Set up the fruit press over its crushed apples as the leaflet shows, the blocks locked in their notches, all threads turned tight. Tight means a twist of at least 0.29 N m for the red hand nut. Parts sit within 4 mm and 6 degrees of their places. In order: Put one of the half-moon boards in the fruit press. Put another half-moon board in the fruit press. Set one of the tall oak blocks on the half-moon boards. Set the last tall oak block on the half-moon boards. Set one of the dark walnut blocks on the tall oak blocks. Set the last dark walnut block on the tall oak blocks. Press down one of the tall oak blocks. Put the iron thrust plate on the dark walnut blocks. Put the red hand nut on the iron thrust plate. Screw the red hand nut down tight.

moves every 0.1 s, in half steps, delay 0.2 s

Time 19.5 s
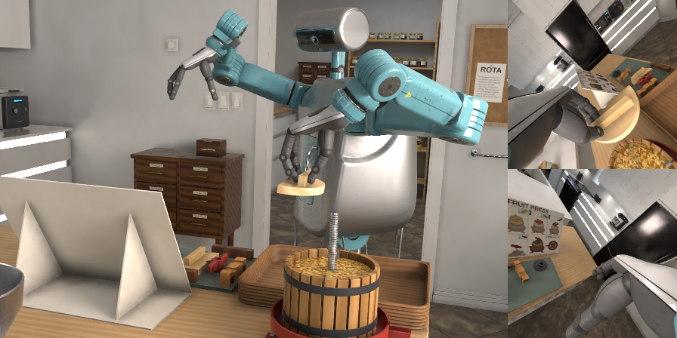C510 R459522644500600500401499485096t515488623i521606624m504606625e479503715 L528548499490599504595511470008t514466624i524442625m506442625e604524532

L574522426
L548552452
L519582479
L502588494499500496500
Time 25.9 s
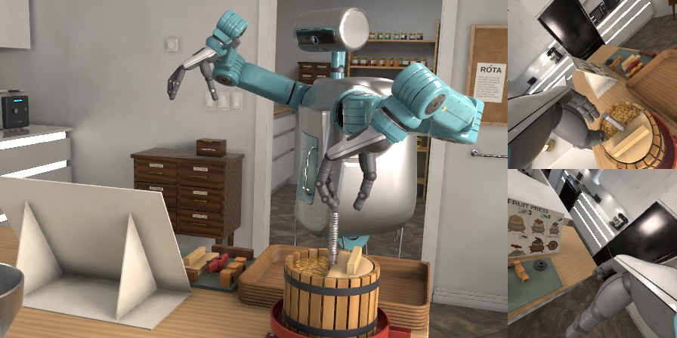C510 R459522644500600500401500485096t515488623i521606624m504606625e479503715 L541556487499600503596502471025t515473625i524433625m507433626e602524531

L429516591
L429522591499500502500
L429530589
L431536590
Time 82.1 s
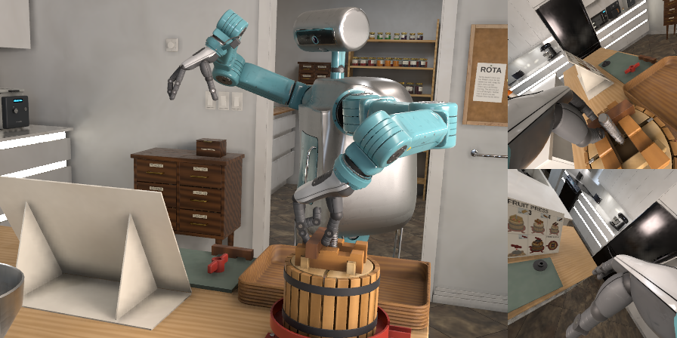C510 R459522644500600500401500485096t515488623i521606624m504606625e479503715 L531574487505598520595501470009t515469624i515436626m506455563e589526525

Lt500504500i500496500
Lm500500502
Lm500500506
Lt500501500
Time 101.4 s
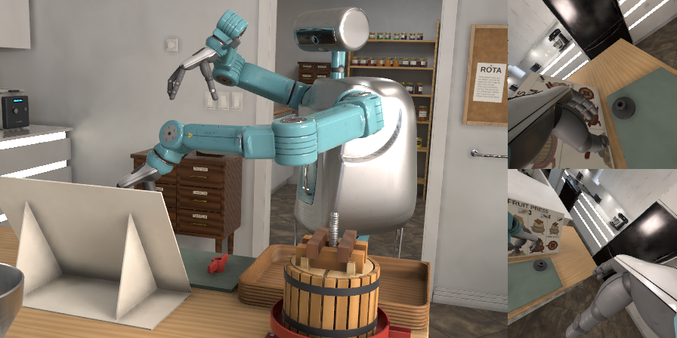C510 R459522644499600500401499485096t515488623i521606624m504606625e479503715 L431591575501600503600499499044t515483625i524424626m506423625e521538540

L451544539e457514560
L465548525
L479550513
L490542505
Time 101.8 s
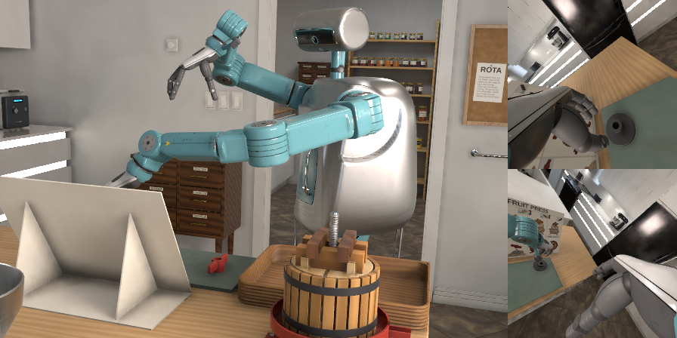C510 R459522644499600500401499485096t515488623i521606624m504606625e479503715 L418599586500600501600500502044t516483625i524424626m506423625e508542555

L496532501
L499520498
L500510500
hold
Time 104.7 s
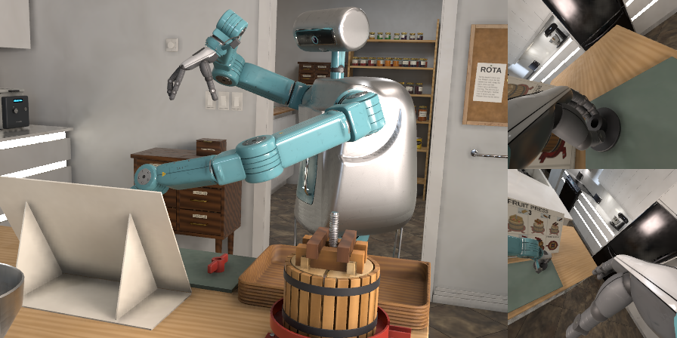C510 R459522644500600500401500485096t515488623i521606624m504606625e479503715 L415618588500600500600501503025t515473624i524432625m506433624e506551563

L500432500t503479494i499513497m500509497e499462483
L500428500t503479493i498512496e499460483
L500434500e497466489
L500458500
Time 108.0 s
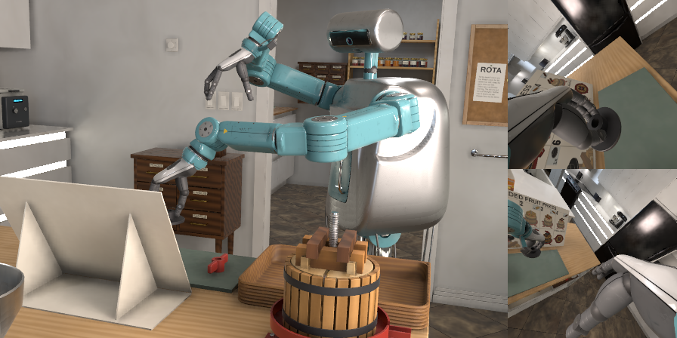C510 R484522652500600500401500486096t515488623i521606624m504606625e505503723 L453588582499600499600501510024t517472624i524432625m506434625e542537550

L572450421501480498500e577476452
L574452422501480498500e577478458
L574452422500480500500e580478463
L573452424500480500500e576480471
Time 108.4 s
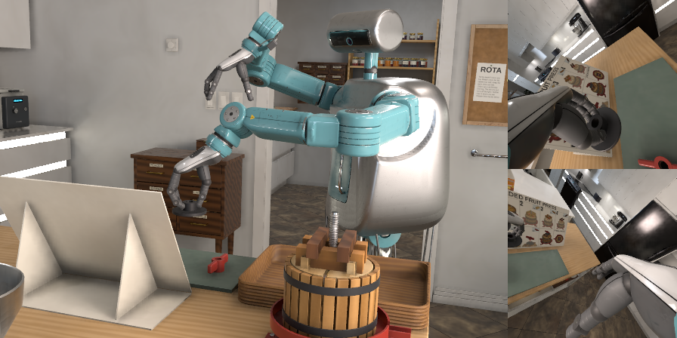C510 R484522652500600500401500486096t515488623i521606624m504606625e505503723 L468578566499600499597501524024t517473624i524432625m506434624e558532539

L571452423501480498500t501479494
L571450423501480498500
L572450421500480500500
L572452421500480500500
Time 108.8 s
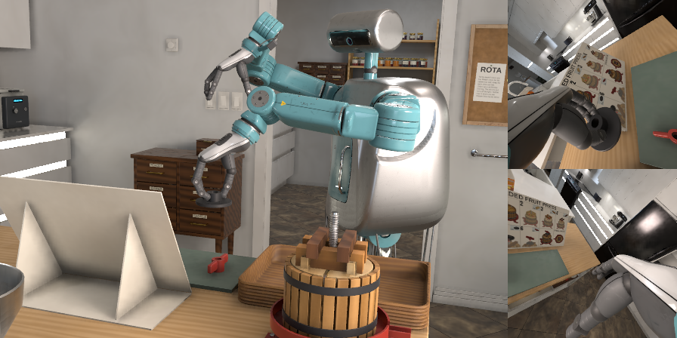C510 R484522652500600500401500486096t515488623i521606624m504606625e505503723 L483569550499600499593501538024t517473624i524432625m506434624e574528532

L573454424500480500500
L573456424500480500500
L574460422501480498500
L574466420501480498500
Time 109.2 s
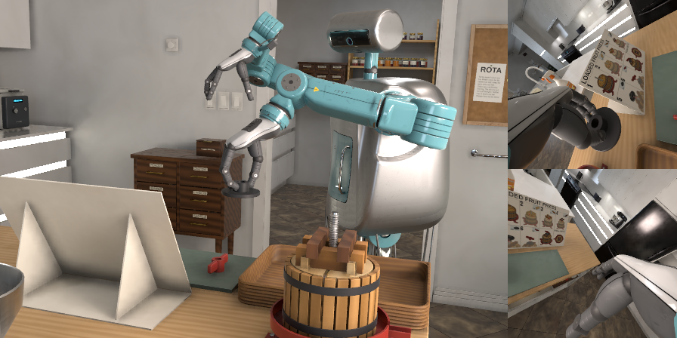C510 R484522652500600500401500486096t515488623i521606624m504606625e505503723 L498559534498600499586502551024t516472624i524432625m506434625e590526530

L575472418500480500500
L577478417498480499500
L577484419498482499500
L574490422500486500500e549506511
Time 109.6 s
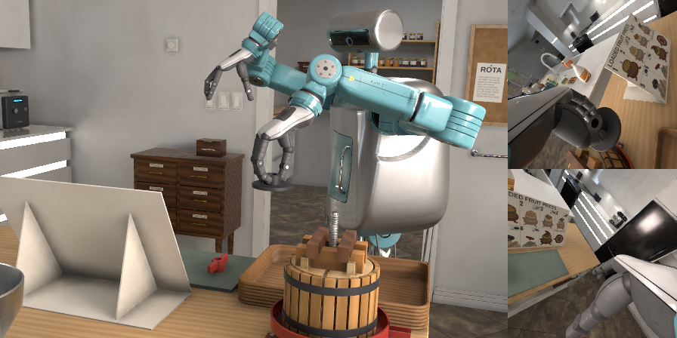C510 R484522652500600500401500486096t515488623i521606624m504606625e505503723 L514552518499600499578501563024t516472624i524432625m506434625e604525531

L568496426500490500500e545512511
L561498435
L552500445
L540510458
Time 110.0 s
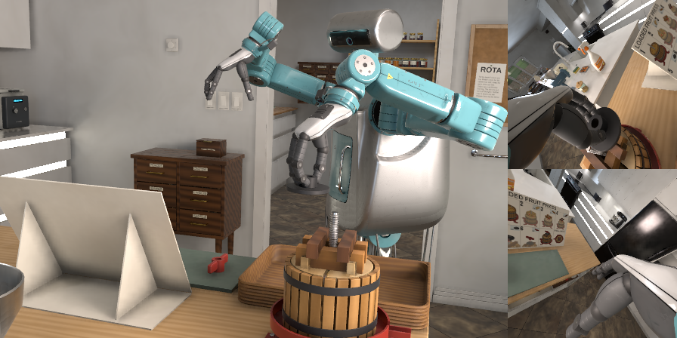C510 R484522652500600500401500486096t515488623i521606624m504606625e505503723 L530550501499600499571502570024t516473624i524432625m506434625e615526533

L528518471
L515522484
L506520493
L502512499
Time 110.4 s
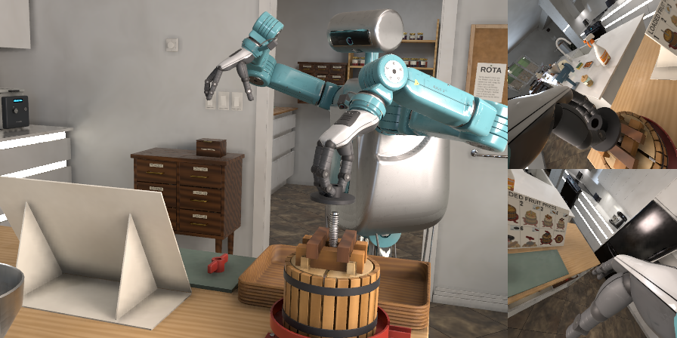C510 R484522652500600500401500486096t515488623i521606624m504606625e505503723 L539552492499600499571501571024t516473624i524432625m506434625e621527535

hold
L499498502
hold
hold
hold
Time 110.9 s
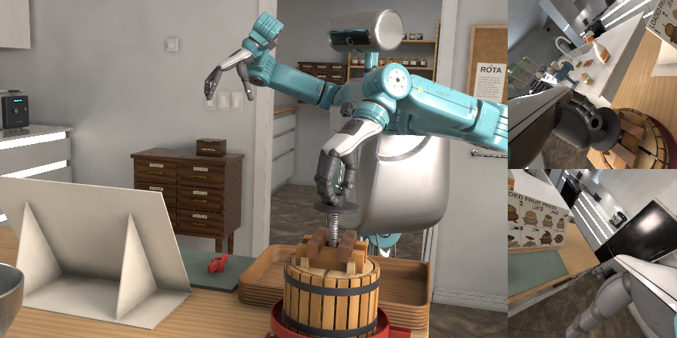C510 R484522652500600500401500486096t515488623i521606624m504606625e505503723 L540555491499600499571502571024t516473624i524432625m506434625e622527536

hold
L500498500
L498502499501500498500
L496504499
L496506499501500498500
L500506500
L502506501
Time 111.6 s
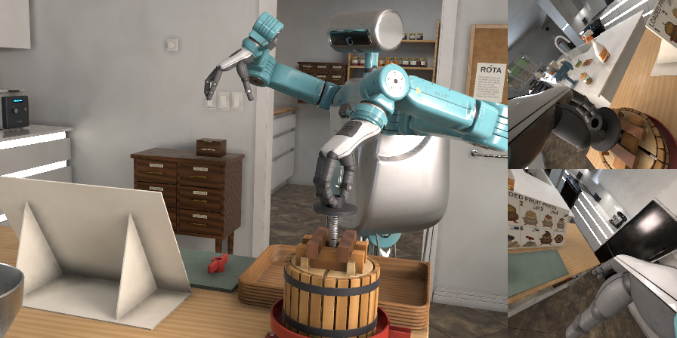C510 R484522652500600500401500486096t515488623i521606624m504606625e505503723 L539556491500600499571501571024t516473624i524432625m506434625e621527535

L502506501
L499508502
L499510502
L500510500
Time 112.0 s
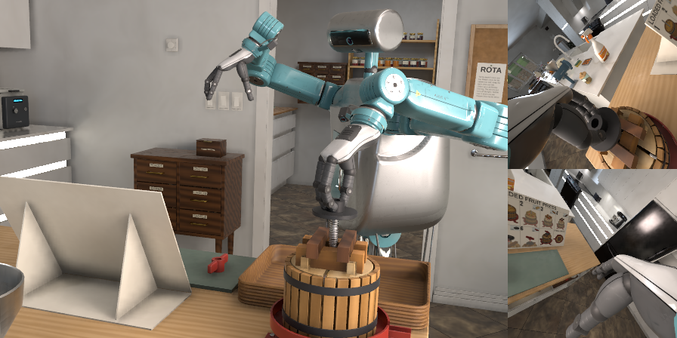C510 R484522652500600500401500486096t515488623i521606624m504606625e505503723 L539558491500600499571500571024t516473624i524432625m506434625e621527536

L500510500
L500510500
L500510500
L500508500
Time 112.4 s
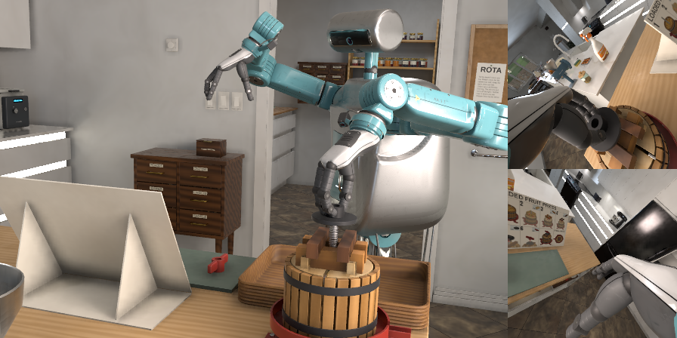C510 R484522652500600500401500486096t515488623i521606624m504606625e505503723 L539561491500600499571500571024t516473624i524432625m506434625e622527536

L499508502
L501510502
L502510501
L500508500
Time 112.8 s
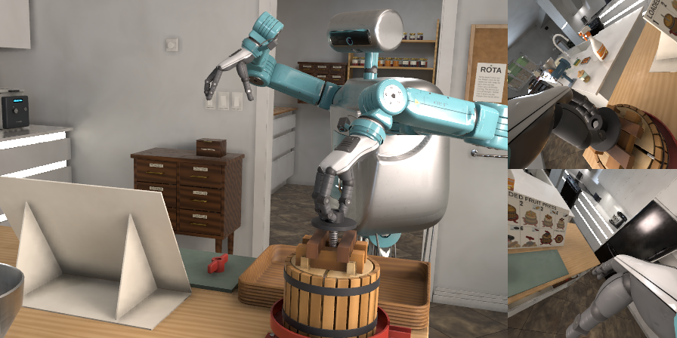C510 R484522652500600500401500486096t515488623i521606624m504606625e505503723 L539563491500600499571500571024t516473624i524432625m506434625e622527536

L500508500
L500510500
L500510500
L500510500
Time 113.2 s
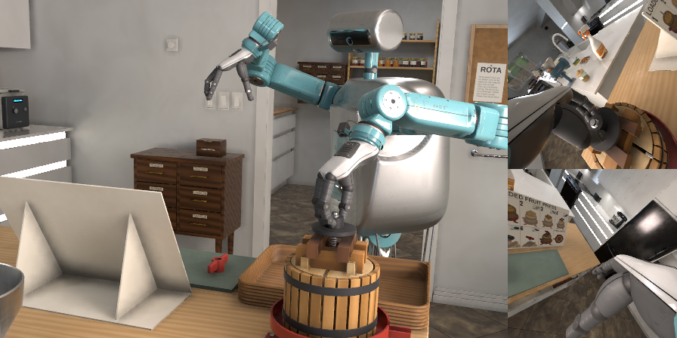C510 R484522652500600500401500486096t515488623i521606624m504606625e505503723 L539566491500600499571500571024t516473624i524432625m506434625e623527536

L500508500
L502508501
L501506502
hold
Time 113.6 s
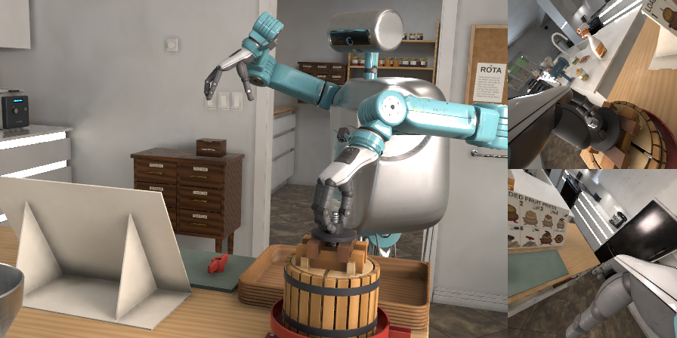C510 R484522652500600500401500486096t515488623i521606624m504606625e505503723 L539568491500600499571500571024t516473624i524432625m506434625e623527536

L500502500
hold
L500502500
L500498500
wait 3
L500500500t502482494i499511497m499507497
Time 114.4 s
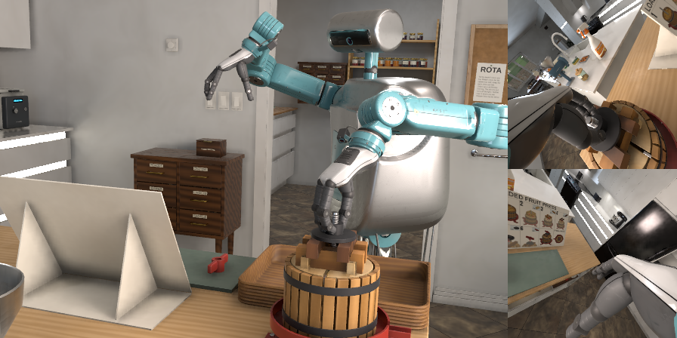C510 R484522652500600500401500486096t515488623i521606624m504606625e505503723 L539568491500600499571500571024t516473624i524432625m506434624e623527536

Lt501493498i500504499m500503499
Lt500501500i500499500m500499500
Lt500501500
Lt500501500i499498500m500498500
Lt500502500i500498500m500498500
Lt500505500i500496500m500495500
Lt500506500i500495500m500494500
Li500497500
Lm500498501
hold
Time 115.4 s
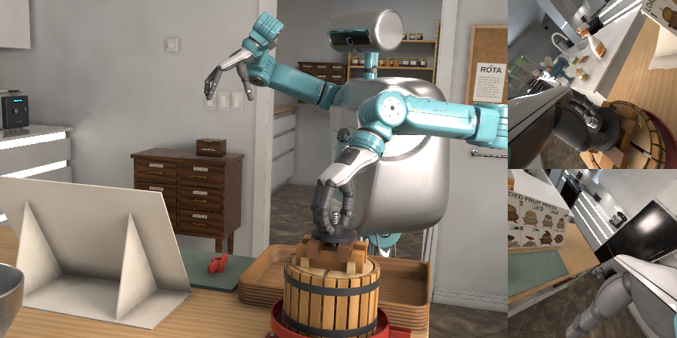C510 R484522652500600500401500486096t515488623i521606624m504606625e505503723 L539568491500600499571500571036t515479624i524427625m506428625e623527536

L500490500
L500478500
L498458501
L496442505t500501500i500499500m500499500
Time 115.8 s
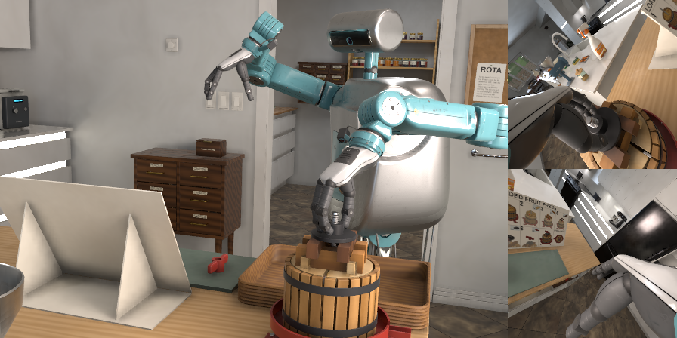C510 R484522652500600500401500486096t515488623i521606624m504606625e505503723 L539568491500600499571500571040t515481624i524426625m506426626e623527536

L483446528500502500500
L464462556500504500500
L449482579501514498500
L444498590501524498500
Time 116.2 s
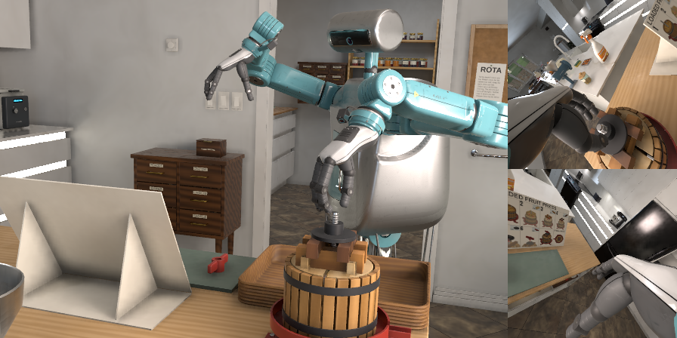C510 R484522652499600500401499486096t515488623i521606624m504606625e505503723 L538558493500600499571501570041t515481624i524425625m506425626e621526536

L443510592500532500500
L443518592502534501500
L444528590502534501500
L444534590502536501500
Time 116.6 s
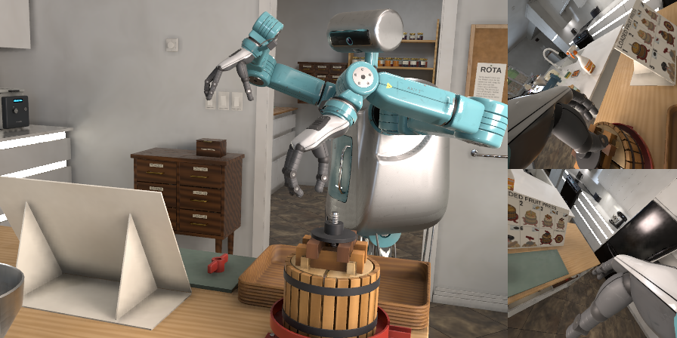C510 R484522652500600500401500486096t515488623i521606624m504606625e505503723 L526556510501600499581500559042t515482624i524425625m506425626e616525534

L447542586502536501500
L450548583502536501500
L451552581500536500500
L449554581500534500500
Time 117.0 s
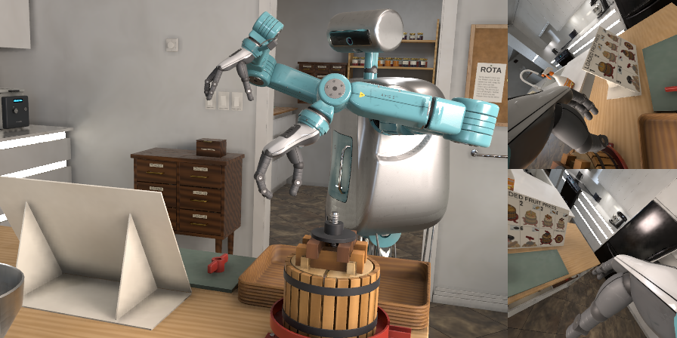C510 R484522652499600500401499486096t515488623i521606624m504606625e505503723 L515563529500600499593500537042t515482624i524425625m506425626e609525532

L449556581502534501500
L451556581502536501500
L451556579502536501500
L451554581500536500500e429512501
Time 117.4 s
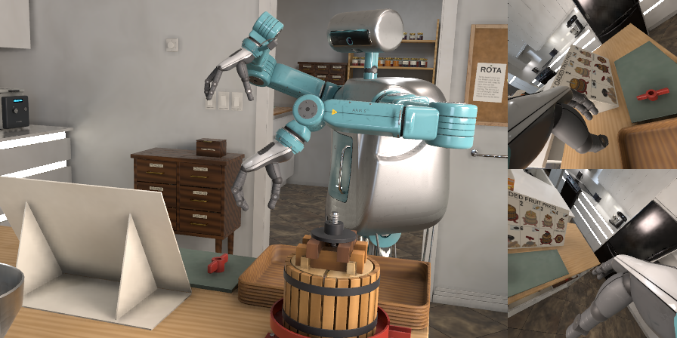C510 R484522652499600500401499486096t515488623i521606624m504606625e505503723 L504574546501600500599499512042t515482624i524425625m506425626e598527530

L451554581500534500500
L449552579499534502500
L455556574502532501500
L459554567502528501500
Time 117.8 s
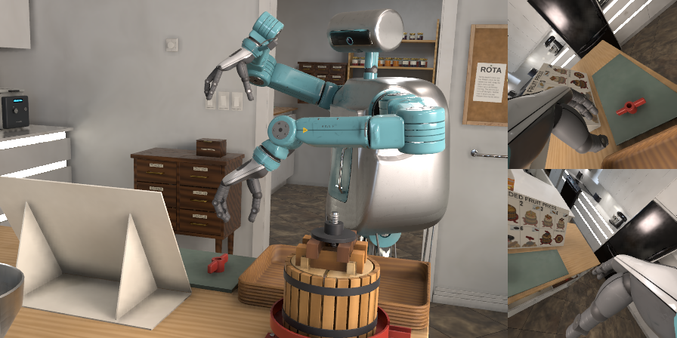C510 R484522652499600500401499486096t515488623i521606624m504606625e505502723 L493586563501600500599499486042t515482624i524425625m506425626e583530531

L467554555500520500500
L475556541499512502500
L484554525
L492548514
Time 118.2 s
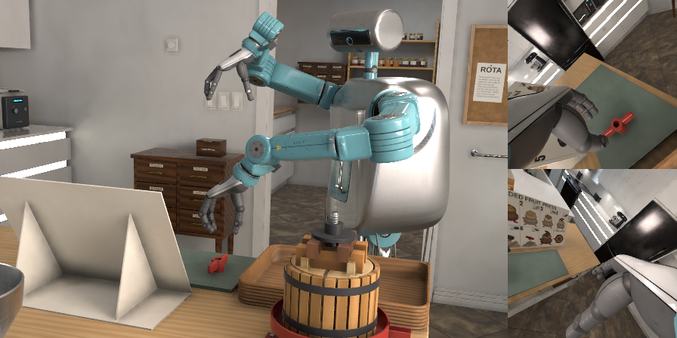C510 R484522652499600500401499486096t515488623i521606624m504606625e505502723 L485597577501600500594499467042t515482624i524425625m506425626e569535534

L496538505500500500500
L499528504
L500516500
L500506500
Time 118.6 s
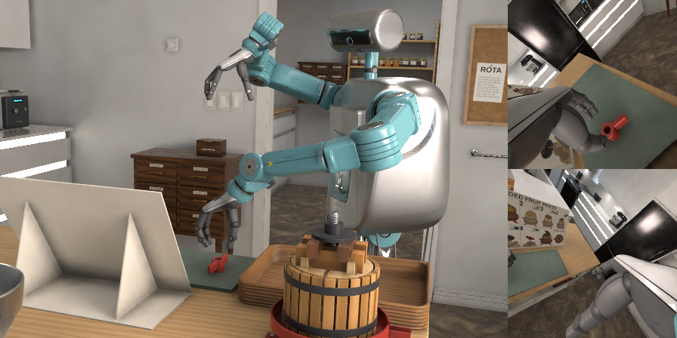C510 R484522652499600500401499486096t515488623i521606624m504606625e505502723 L482607581501600500593499464042t515482624i524425625m506425626e564539536

hold
hold
L500514500
L500528500502500501500
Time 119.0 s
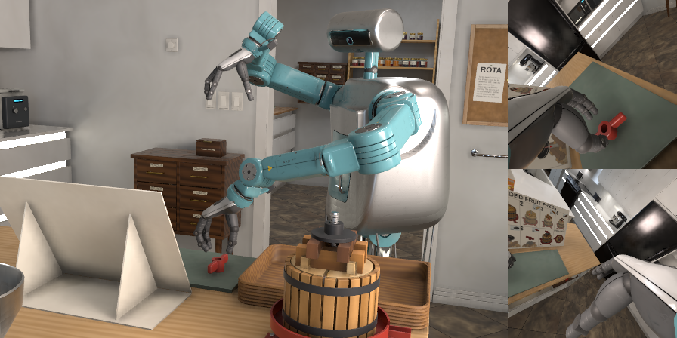C510 R484522652499600500401499486096t515488623i521606624m504606625e505502723 L482610581501600500593499464042t515482624i524425625m506425626e564540537

L500536500e495506503
L501534498
L500526500499500502500
L502520501
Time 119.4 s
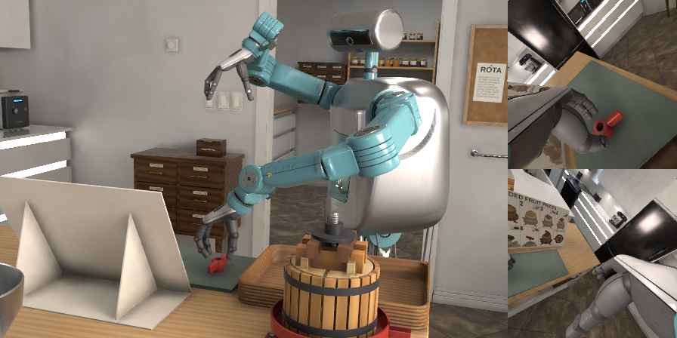C510 R484522652500600500401500486096t515488623i521606624m504606625e505503723 L482614581501600501593500464042t515482624i524425625m506425626e563542537

L500510500
hold
L500502500
Lt500497500i500503500m500503500
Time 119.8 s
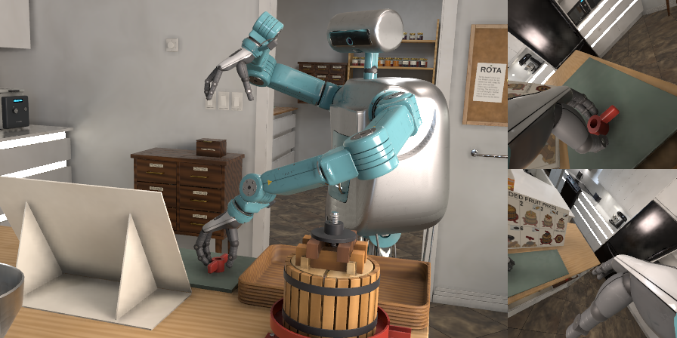C510 R484522652500600500401500486096t515488623i521606624m504606625e505503723 L482619581500600500593500464042t515482624i524425625m506425626e563543538

Lt500491500i500508500m500509500
Lt500488500i500512500m500512500
Lt500498500i500501500m500502499
Lt500493498i499502499m500503498
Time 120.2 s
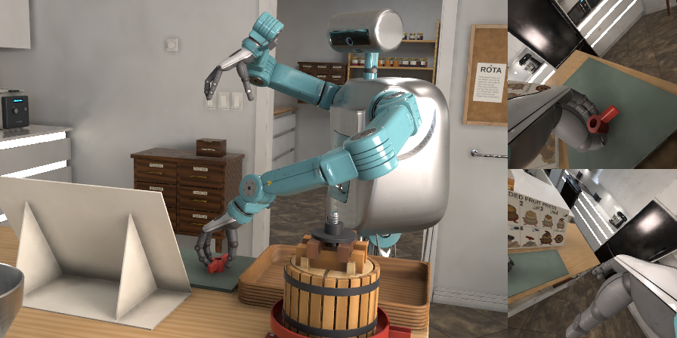C510 R484522652500600500401499486096t515488623i521606624m504606625e505503723 L482619581500600500593500464036t515479624i524428625m506428626e563543538

Lt501485496i499505498m500506497
Lt502480494i499509498m500509497
hold
L498498499t501481495i499509498m500510497
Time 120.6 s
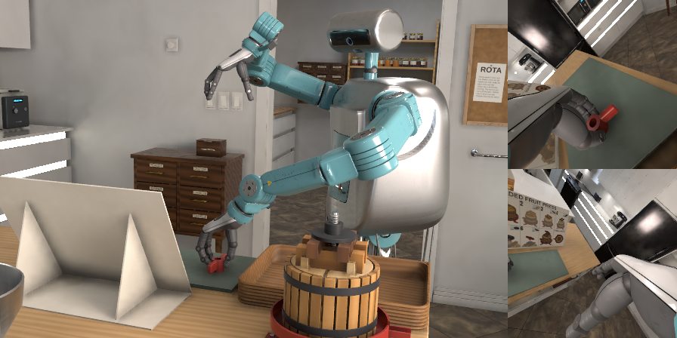C510 R484522652500600500401500486096t515488623i521606624m504606625e505503723 L482619581500600500593500464024t515472624i524433625m506433625e563543538

L500492500t501482495
L500482500
L500466500m499510496
L500456500
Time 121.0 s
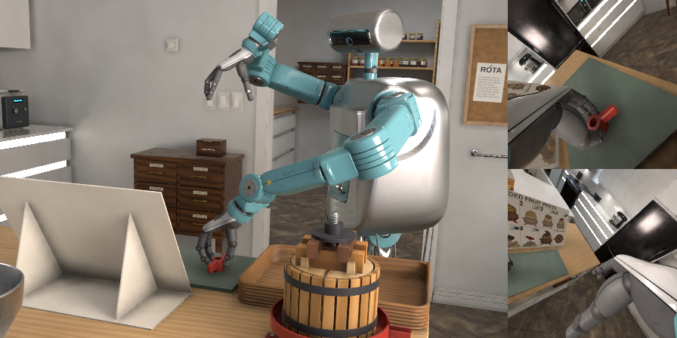C510 R484522652500600500401500486096t515488623i521606624m504606625e505503723 L482618581500600500593500464023t515472624i524433625m507433625e563543538

L498450499
L500458500
L500474500
L500490500
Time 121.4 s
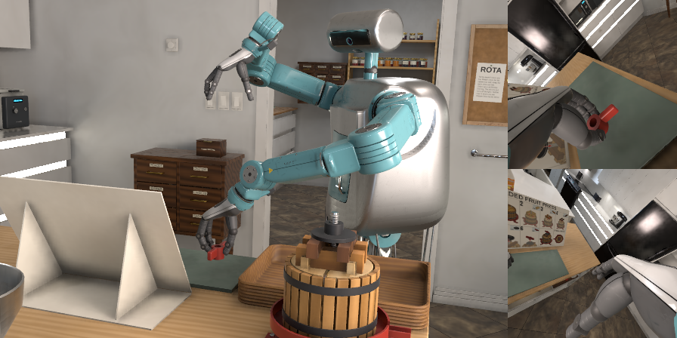C510 R484522652500600500401500486096t515488623i521606624m504606625e505503723 L482609581500600500593501464023t515472624i524433625m506434625e564540537

hold
hold
L500482500
L503466497500498500500
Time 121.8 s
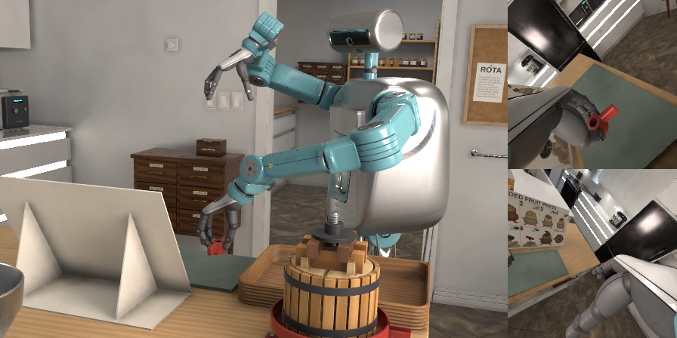C510 R484522652500600500401500486096t515488623i521606624m504606625e505503723 L482608581500600500593500464023t515472624i524433625m506434625e565539536

L508450486500492500500
L518444474500486500500
L524442461500476500500
L528448456500468500500
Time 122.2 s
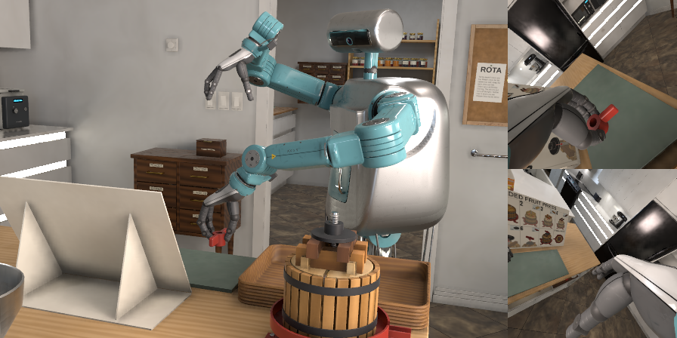C510 R484522652500600500401500486096t515488623i521606624m504606625e505503723 L483600579500600500595500468023t515472624i524433625m506434625e567537535

L528456454500462500500
L528458454500460500500
L529458452501460498500
L529456452500462500500
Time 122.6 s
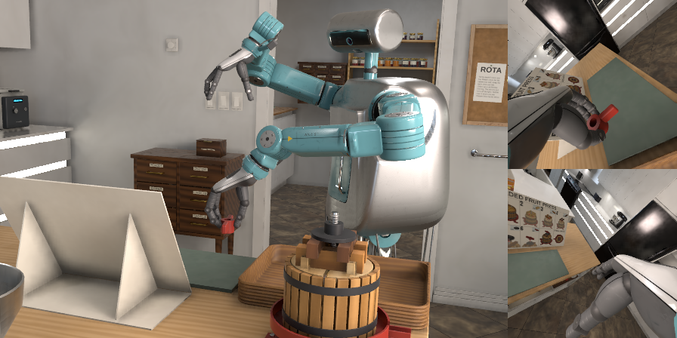C510 R484522652500600500401500486096t515488623i521606624m504606625e505503723 L489590570499600500600501491023t515472624i524433625m506434625e576533532

L528456454500462500500
L528458454500460500500
L528458454500460500500
L528456454500462500500
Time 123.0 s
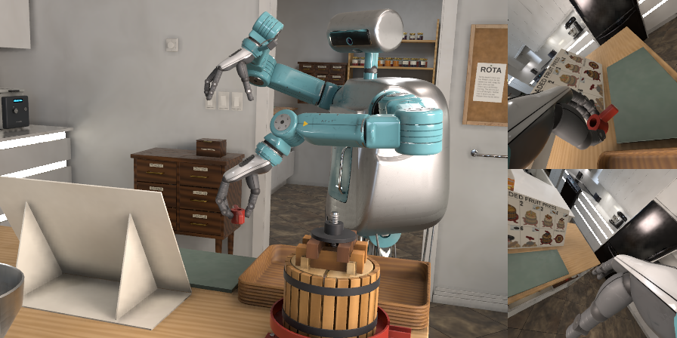C510 R484522652500600500401500486096t515488623i521606624m504606625e505503723 L495581560499600500598501520023t515472624i524433625m506434625e584530530

L530458455500462500500
L531458453500460500500
L529458452498460499500
L528456454499462498500
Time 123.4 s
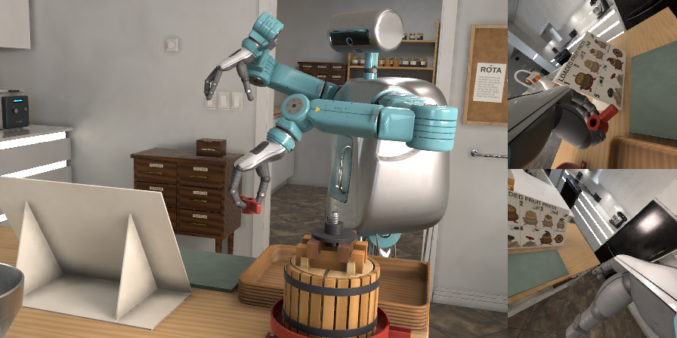C510 R484522652500600500401500486096t515488623i521606624m504606625e505503723 L502573550499600501589501546023t515472624i524433625m506434625e590528530

L528458454501462498500
L528458454500460500500
L529460452500460500500
L530462450498462499500
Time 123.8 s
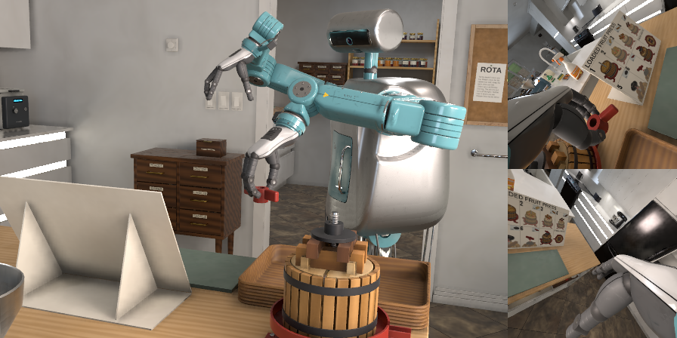C510 R484522652500600500401500486096t515488623i521606624m504606625e505503723 L508564540499600500572500570023t515472624i524433625m506434625e594527530

L532466449498462499500
L533468447500460500500
L533470447500460500500
L533474445498460499500
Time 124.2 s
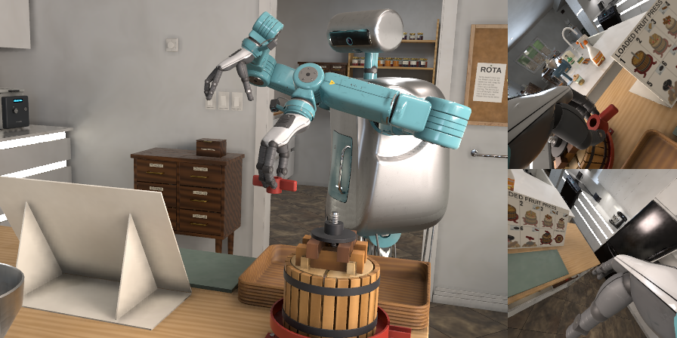C510 R484522652500600500401500486096t515488623i521606624m504606625e505503723 L514557530499600500549501587023t515472624i524433625m506434625e595526530

L535480446498462499500
L536482444500462500500
L536486444500460500500
L537490440498462499500
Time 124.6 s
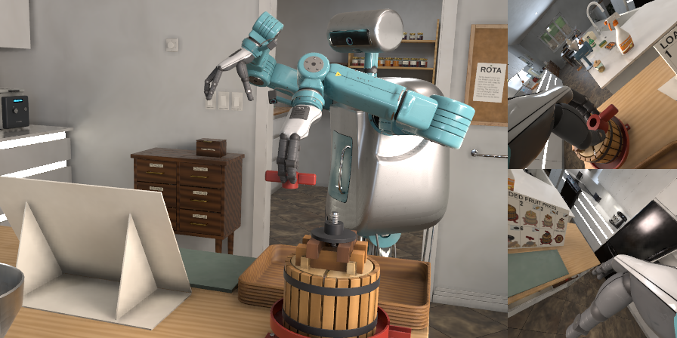C510 R484522652500600500401500486096t515488623i521606624m504606625e505503723 L522552518499600499523501597023t515472624i524433625m506434625e597525530

L541494433498466499500
L545496428498472499500
L544498430500484500500
L540500437500494500500
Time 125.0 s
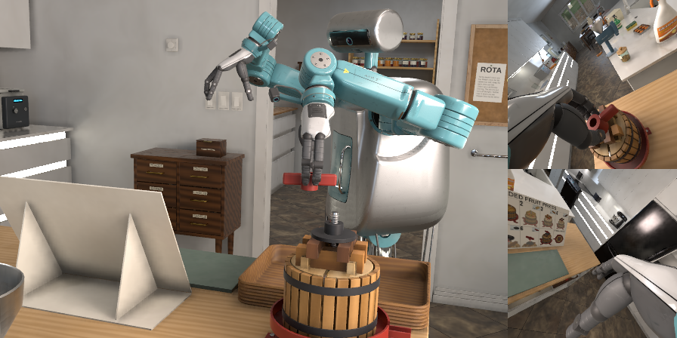C510 R484522652500600500401500486096t515488623i521606624m504606625e505503723 L530550505499600499496501600023t515472624i524433625m506434625e599525530

L532510449e529506502
L524520463e523508501
L512522481e516506501
L504520493e510502501
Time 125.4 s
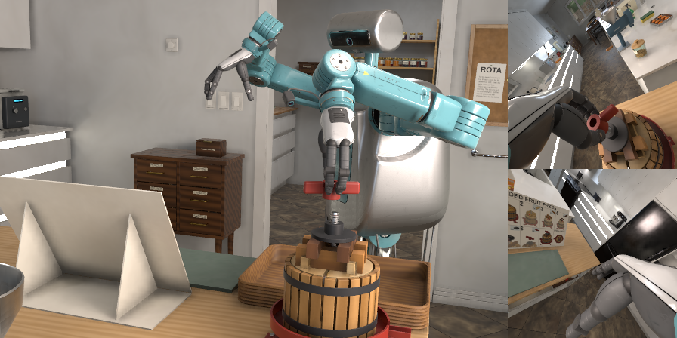C510 R484522652500600500401500486096t515488623i521606624m504606625e505503723 L538552493499600499491501600023t515472624i524433625m506434625e604525531

L502512501
hold
hold
L500498500
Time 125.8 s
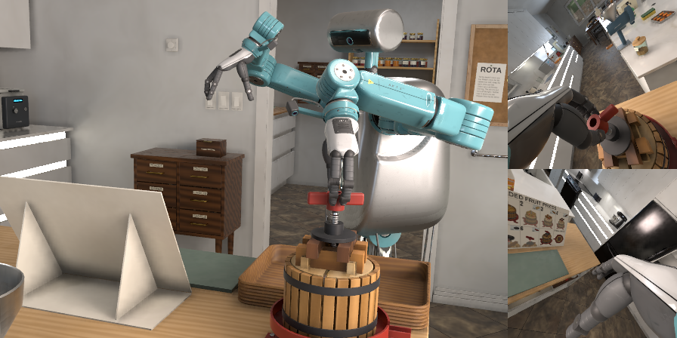C510 R484522652499600500401499486096t515488623i521606624m504606625e505502723 L539555491499600499492501600023t515472624i524433625m506434625e607526531

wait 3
L499500502
L499502502
L499504502
L500504500
L500506500
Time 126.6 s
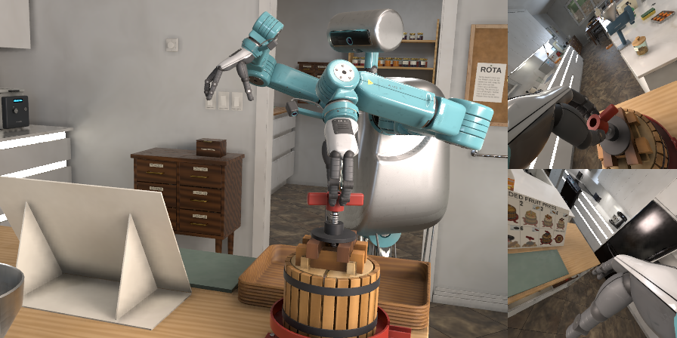C510 R484522652500600500401500486096t515488623i521606624m504606625e505503723 L539556491499600499492501600023t515472624i524433625m506434625e607526531

L500506500
L500508500i498510497
L500508500
L500498500
